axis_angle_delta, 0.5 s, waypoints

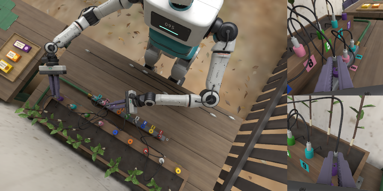R 699 -408 157, 78 46 -42, 50 -86 0, 11. L 591 -115 92, 52 -75 -42, -82 -57 0, 11. Base. Camera 632 154 1040, -20 -13 -97, -50 86 -2

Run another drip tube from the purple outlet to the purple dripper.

right position: 0.0 -0.3 -1.2; rotation: 0.51 -0.86 0.01 0.5; gripper: 0.0
left position: 0.1 0.2 -1.3; rotation: -0.86 -0.51 -0.01 0.5; gripper: 0.0
base: 0.0 0.0 0.0
